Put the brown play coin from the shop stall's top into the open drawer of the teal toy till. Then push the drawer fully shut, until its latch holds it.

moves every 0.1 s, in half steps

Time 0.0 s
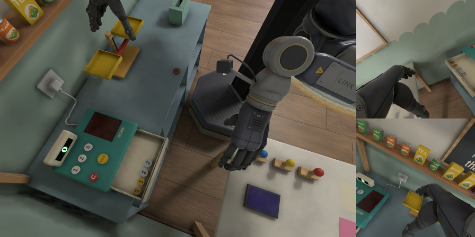C568 R453589354493597477405500530096t515488623i521606624m504606625r487607622l472604602e480562432 L531610278483599497519506598096t515512623i521394624m504394625r487393622l472396602e616572274

R501498503 L501498503
R501494503 L501494503
R501480503e500482500 L501480503e498482499
R501464503e500466500 L501464503e498464499
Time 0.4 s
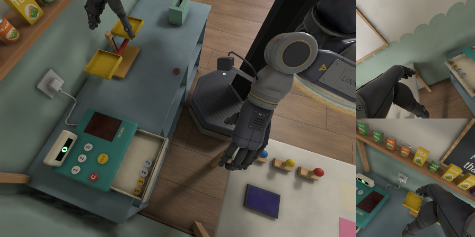C568 R453588354493597477405500530096t515488623i521606624m504606625r487607622l472604602e480560432 L531608279483599497519506598096t515512623i521394624m504394625r487393622l472396602e616571274

R503452504e501458498 L502452501e498456499
R503450504e502458496 L502450501e498458499
R502456501e501462498 L501456503e496460498
R500462500e498464499 L501460503e496462498
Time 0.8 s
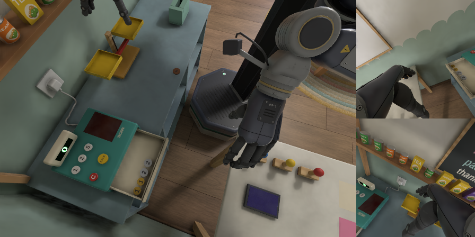C568 R454577354493597477405500530096t515488623i521606624m504606625r487607622l472604602e480551432 L531598278483599497519506598096t515512623i521394624m504394625r487393622l472396602e616561274

R499468502e497464501 L501466503e498462499
R501478503e497472501 L501478503e498470499
hold
hold
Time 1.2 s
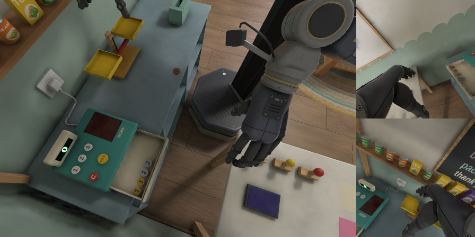C568 R453573354493597477405500530096t515488623i521606624m504606625r487607622l472604602e480545432 L531593279483599497519506598096t515512623i521394624m504394625r487393622l472396602e616555274

hold
hold
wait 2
Li498500500m500512501r500507501l500501501
Li496500500m500543488r500533498l502518507
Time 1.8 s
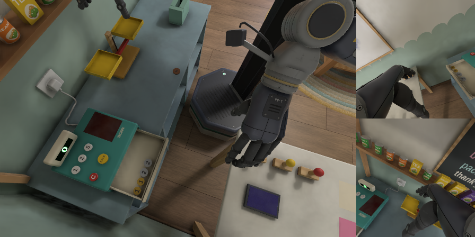C568 R453572353493597477405500530096t515488623i521606624m504606625r487607622l472604602e480545432 L531593279483599497519506598096t515512623i521394624m504396626r488395622l472396602e616555274

Li495500500m501558464r502561474l505549500
Lm502543455r502554453l507562474
Li498500500m502519466r504530452l505543454
Lr502507473
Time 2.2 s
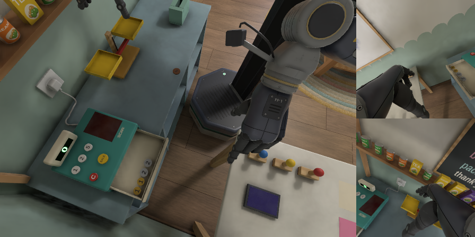C568 R453572353493597477405500530096t515488623i521606624m504606625r487607622l472604602e480545432 L531593279483599497519506598072t515512623i516396624m506454582r490459579l478461580e616555274

Lm500502493r500501492l501500480
Lm500501495r500500495
L500500509500502500500t500493501i500507501l501500496
L495506524501506503500t500488501i500511501
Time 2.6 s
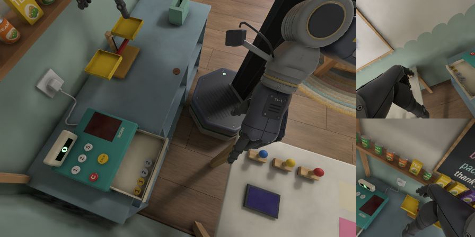C568 R453572353493597477405500530096t515488623i521606624m504606625r487607622l472604602e480545432 L531593279483599497520506598069t515511623i515397624m506457575r490460568l479461560e616555274

L487516547503512504500t500487501i500513501l500500499
L479526572503518504500t500489497i500514492
L475534586503524504500t500489491i500514486e452510489
L473538589504530504500t500487483i500511484e453512492
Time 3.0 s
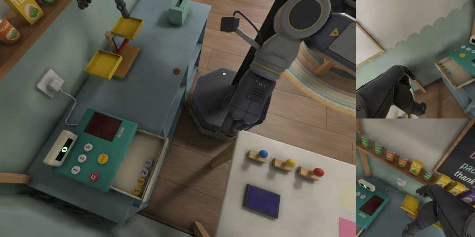C568 R453573353493597477405500530096t515488623i521606624m504606625r487607622l472604602e480545432 L526599293480598502533505594042t515494621i516417618m506457574r490460567l479461559e609558272

L473540589504532504500i500503492e452520489
L474542588504534504500i500502496e448524492
L475542586505534503500t499499500i500501500r500499499e445526494
L475544586505534503500t500494500i501507497m500500498r500500498l500500498e440524499
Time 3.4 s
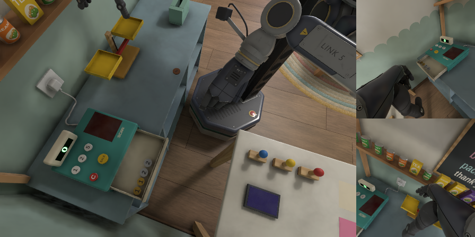C568 R453572354493597477405500530096t515488623i521606624m504606625r487607622l472604602e480545432 L520609313479597510556503583030t515485608i516422609m506457574r490460567l479461559e597562271

L475546586505530503500t500498500i500501500m500499500r500500499l500500501
L476546584505526503500t501494497i501505498m500500498r500500498l500500499
L476548584504522504500t501502499i500497500m500500501r500500501l500500501
Re500500500 L474550583504516504500e408536523
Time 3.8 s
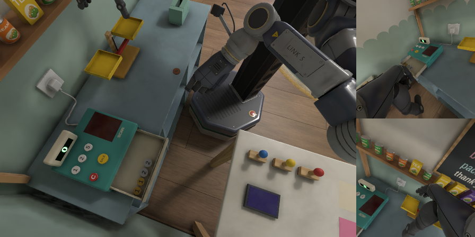C568 R453572354493597477405500530096t515488623i521606624m504606625r487607622l472604602e480545432 L514620332480596518572502570024t516480607i517426607m506456573r490460565l479461559e580570272

L475552581505510503500e405538533
L477552582505504503500e402544543
L477554580504498504500e403550554
L477556580504494504500e409556566
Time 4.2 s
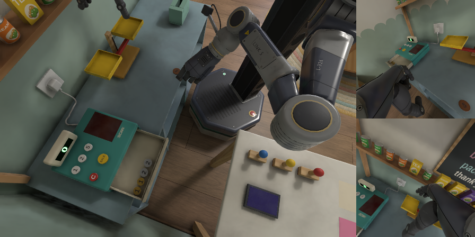C568 R453573354493597477405500530096t515488623i521606624m504606625r487607622l472604602e480545432 L508632350478595523574501567028t516483607i516423607m506457574r490460566l478461559e557579282

L478558579505492503500e422556570
L479562577505490503500e434556574
L478564574504490504500e446556576
L480566571504490506500e458554575
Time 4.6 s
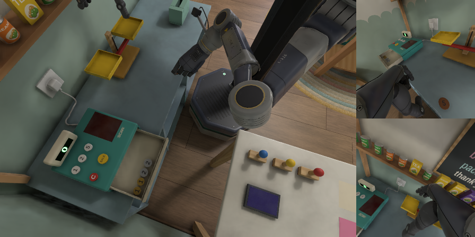C568 R453572354493597477405500530096t515488623i521606624m504606625r487607622l472604602e480545432 L503646368474594524569500572029t516483607i516423607m506457574r490460566l478461559e542592298

L482570567504494504500e469550570
L483574561504498504500e481546560
L486570549504500504500e492540547
L493560532503504504500e501530530
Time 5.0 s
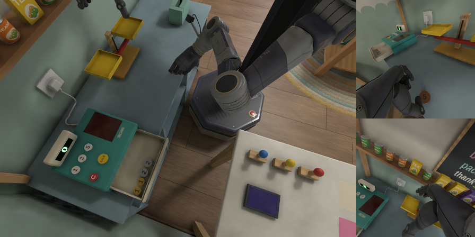C568 R453572354493597477405500530096t515488623i521606624m504606625r487607622l472604602e480545432 L499662381471592526567500574029t516483607i516423607m506457574r490460566l478461559e537602313

L495546518e504520515
L498532508502502501500e503512508
L501518503
hold
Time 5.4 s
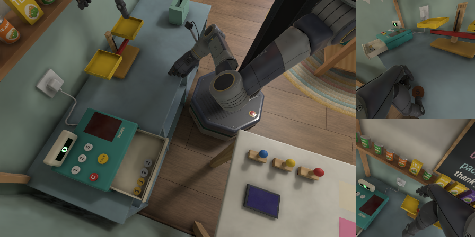C568 R453573354493597477405500530096t515488623i521606624m504606625r487607622l472604602e480545432 L498670384470591527568500573029t516483607i516423607m506457574r490460566l478461559e537606315

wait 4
L503498499
hold
hold
hold
L501502503
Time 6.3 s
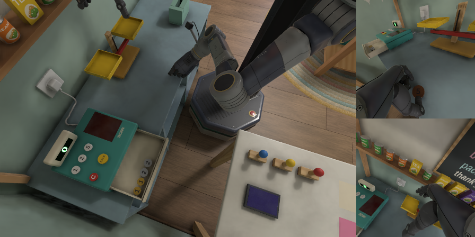C568 R453572354493597477405500530096t515488623i521606624m504606625r487607622l472604602e480545432 L498670384470591528568500573029t516483607i516423607m506457574r490460566l478461559e538606315

L500506504
L500510504
L501510503
L502510501
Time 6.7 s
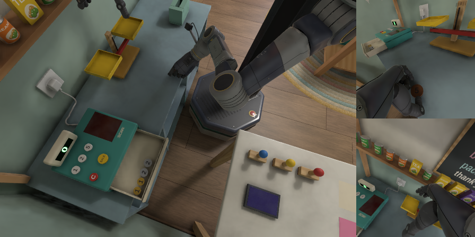C568 R453572354493597477405500530096t515488623i521606624m504606625r487607622l472604602e480545432 L498672384470591528568500573029t516483607i516423607m506457574r490460566l478461559e538607316

L503510499
L503510499
L500510500
L500510500
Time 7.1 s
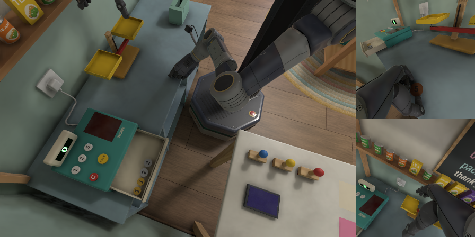C568 R453572354493597477405500530096t515488623i521606624m504606625r487607622l472604602e480545432 L498675384470591528568500573029t516483607i516423607m506457574r490460566l478461559e538608316

L502510501
L502498501t499501500
hold
hold
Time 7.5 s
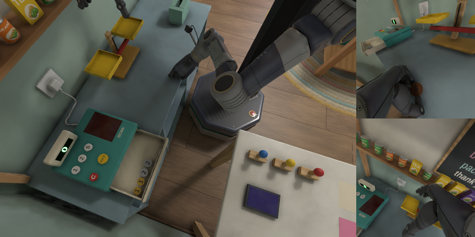C568 R453573354493597477405500530096t515488623i521606624m504606625r487607622l472604602e480545432 L498675384471591528568500573029t516484607i516423607m506457574r490460566l478461559e539608316

hold
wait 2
L503500499t501495499i500505500
hold
Lt501495500i501505500
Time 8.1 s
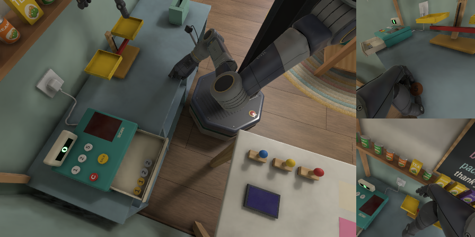C568 R453572354493597477405500530096t515488623i521606624m504606625r487607622l472604602e480545432 L498675384470591528568500573024t516480606i516427607m506457574r490460566l478461559e539608316

Lt500497500i500505500
Li500505500
Li500505500
Lt500502500i500501500
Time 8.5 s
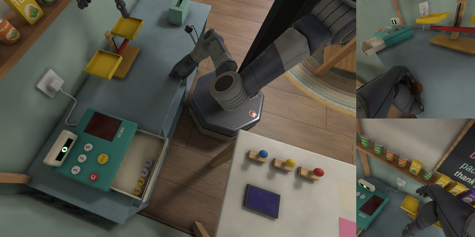C568 R453572354493597477405500530096t515488623i521606624m504606625r487607622l472604602e480545432 L498675384470591528568500573020t516479607i517431608m506457574r490460566l478461559e539608316

Lt500498499i500502499m500500498r500499498l500500498
L502498501m500500497r500500497l501500497
L502490501t501495499i501504499m500500497r500500497
L500480500m500500497r500500497l501499497
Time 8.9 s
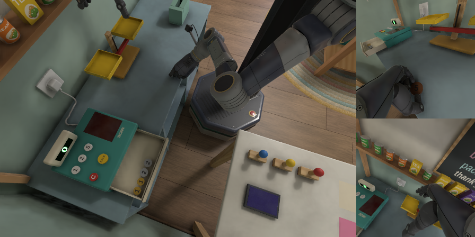C568 R453572354493597477405500530096t515488623i521606624m504606625r487607622l472604602e480545432 L498673384470591528568500573019t517478607i517430608m506456571r490460563l479461557e539608316

L500466500t500497499m500500497r500500497
L502454501t499498499m500500497r500500497l500500498e492482494
L503444499t499499499i500504498m500500497r500499498l500499499e488474492
L502446501m500500499e490478493
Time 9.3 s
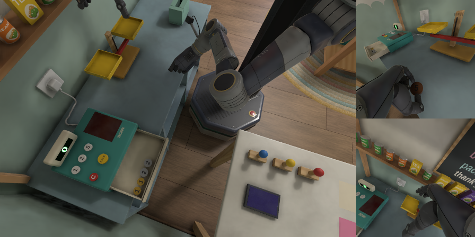C568 R453572354493597477405500530096t515488623i521606624m504606625r487607622l472604602e480545432 L498664384470591528568500573019t517478607i517430608m506456568r490460560l479460554e537604315

L500468500i500504499
L502490501
hold
hold
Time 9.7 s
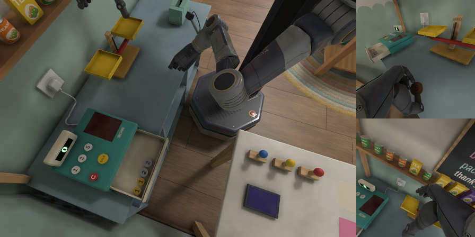C568 R453572354493597477405500530096t515488623i521606624m504606625r487607622l472604602e480545432 L498660384470591528568500573020t517478607i517431608m506456567r490459560l479459554e536603314

L494498481
L487496460500498500500
L477492435e524476443
L470490413e534466428
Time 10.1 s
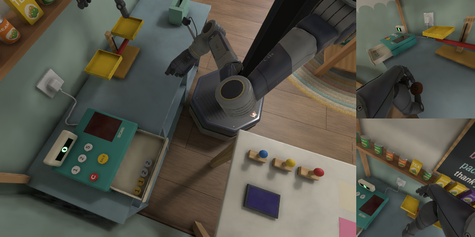C568 R453572354493597477405500530096t515488623i521606624m504606625r487607622l472604602e480545432 L494659373470591527568500574020t517478607i517431608m506456567r490459560l479459554e539600307

L466490402500498500500e541462422
L466490402e547464429
L466490402500498500500e548462437
L466492402e548466446
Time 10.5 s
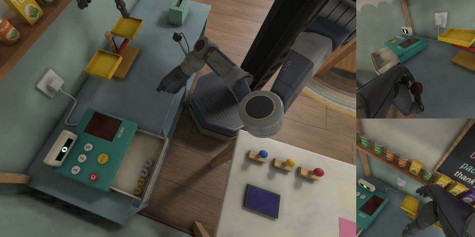C568 R453573354493597477405500530096t515488623i521606624m504606625r487607622l472604602e480545432 L486657351470591527567500575019t517478607i517431608m506456567r490459560l479459554e549592291

L466494402499498502500e548472455
L464494402499498502500e544470462
L465496404500498500500e539470468
L465496404500498500500e533474474
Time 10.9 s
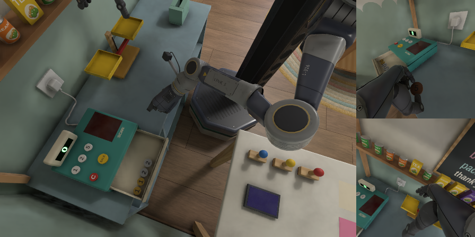C568 R453572354493597477405500530096t515488623i521606624m504606625r487607622l472604602e480545432 L478657329469591527566500575019t517478607i517431608m506456567r490459560l479459554e559585282

L465496404500498500500e529474479
L466496402500496500500e524476483
L464498402e517480488
L465498404e511482492
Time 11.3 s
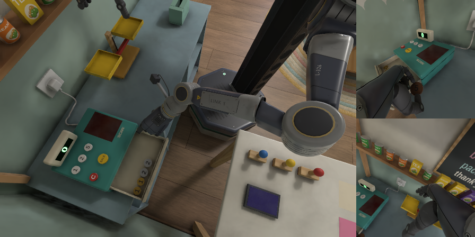C568 R453572354493597477405500530096t515488623i521606624m504606625r487607622l472604602e480545432 L469657307469591526564500577019t517478607i517431608m506456567r490459560l479459554e565580278

L465498404499498502500e502480496
L466504407
L471522420
L479540440500498500500
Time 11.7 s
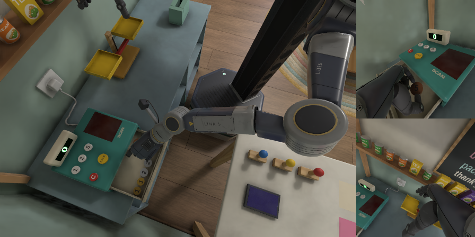C568 R453572354493597477405500530096t515488623i521606624m504606625r487607622l472604602e480545432 L462660288469591526564500577019t517478607i517431608m506456567r490459560l479459554e564578278

L488550465i501504498
L497550487t500498499i501505498e487532513
L501536498m500500499
L502520501i501504498r500499499l500500499
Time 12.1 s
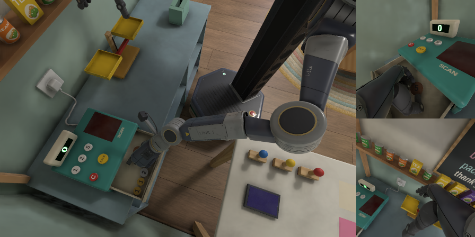C568 R453572354493597477405500530096t515488623i521606624m504606625r487607622l472604602e480545432 L461670284469591526563500577019t517478607i517431608m506456567r490459560l479459554e562584280

Lt500499500i500501500r500500499l500500499
L501500503t500501500i500499500m500500501r500501500l500500501
Lt500503500i500498500m500500501r500501501l500500501
Lt499504500i500496500
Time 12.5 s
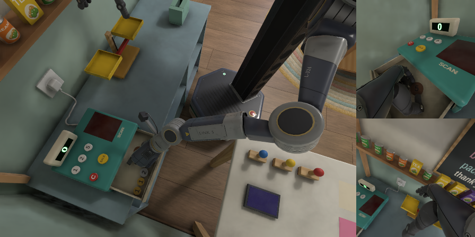C568 R453572354493597477405500530096t515488623i521606624m504606625r487607622l472604602e480545432 L461670284469591526563500577022t517480607i517429608m506456567r491460560l478459554e562585280

Lt499505500i499492500m500500503r500500502l500500502
Lm500500505l501502503
Li499496499m500500505r500501503
Lm500500504r500501503l500501503
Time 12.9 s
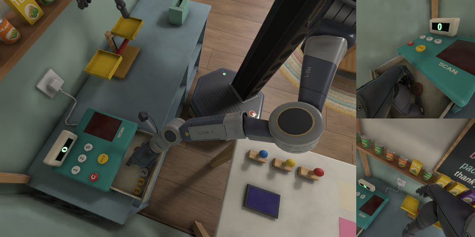C568 R453572354493597477405500530096t515488623i521606624m504606625r487607622l472604602e480545432 L461670284469591526563500578029t516484607i516422608m506457572r491460563l479461557e562585280

Ll500500502
Lr500500502
Ll500500501
hold
Lr499499501
hold
hold
L501498503
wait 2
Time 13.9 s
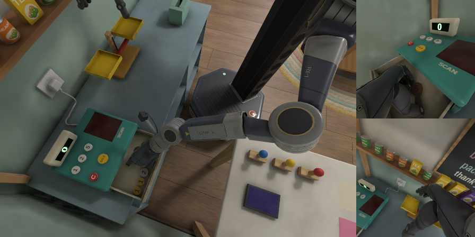C568 R453572354493597477405500530096t515488623i521606624m504606625r487607622l472604602e480545432 L461670285469591526563500578030t516484607i516422607m506457574r490460566l478461560e562585280

L501488503
L504476502499498502500
L510454498502492505500
L519442494504486509500e530480481
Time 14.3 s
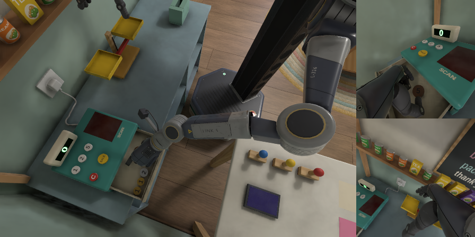C568 R453573354493597477405500530096t515488623i521606624m504606625r487607622l472604602e480545432 L462663284465590525560501580030t516484607i516422607m506457574r490460566l478461560e565583279

L537448485507478513500
L556462477510474516500
L567480473509472518500
L569494470509472518500e587546492
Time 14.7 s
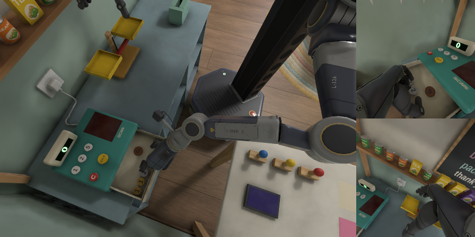C568 R453572354493597477405500530096t515488623i521606624m504606625r487607622l472604602e480545432 L474656279449583522542502591030t516484607i516422607m506457574r490460566l478461560e581586274

L572500469510472516500e585546500
L572502469510472516500e588550508
L568510472509472518500e584558520
L562522475509472518500e574566531
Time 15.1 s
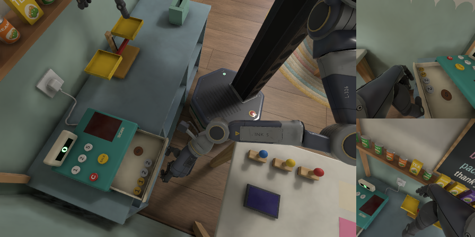C568 R453572354493597477405500530096t515488623i521606624m504606625r487607622l472604602e480545432 L489657271435574515521499598030t516484607i516422607m506457574r490460566l478461560e600598276

L538544486509472518500e546582546
L510558498509474518500e513590554
L490544506507478513500e490572546
L481522511504484509500e480546530
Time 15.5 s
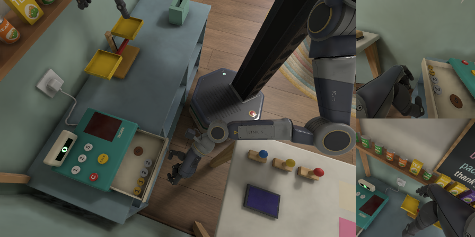C568 R453572353493597477405500530096t515488623i521606624m504606625r487607622l472604602e480545432 L490667270425565507504494600030t516484607i516422607m506457574r490460566l478461560e606615286

L479508512502492505500
L474502512
L453498519
L434498525
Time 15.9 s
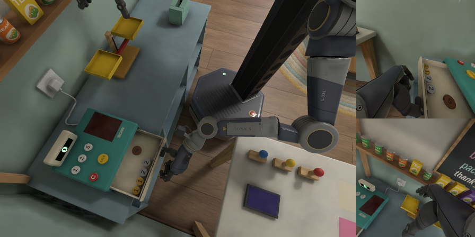C568 R454572353493597477405500530096t515488623i521606624m504606625r487607622l472604602e480545432 L483667272424564505502494600029t515484607i516422607m506457574r490460566l478461560e598619288

L425498529e418498503
L425498529e415492504
L428496527t501500500e421492510
L436496524e428492513
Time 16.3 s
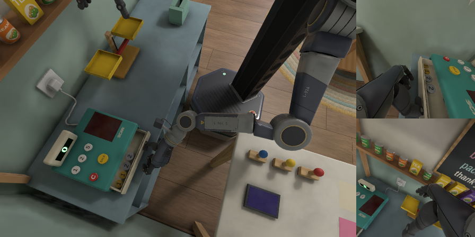C568 R453573354493597477405500530096t515488623i521606624m504606625r487607622l472604602e480545432 L466668278424564505502494600029t515484607i516422607m506457574r490460566l478461560e581618289

L447496520e442492513
L461498516e453492512
L474498512
L485496508
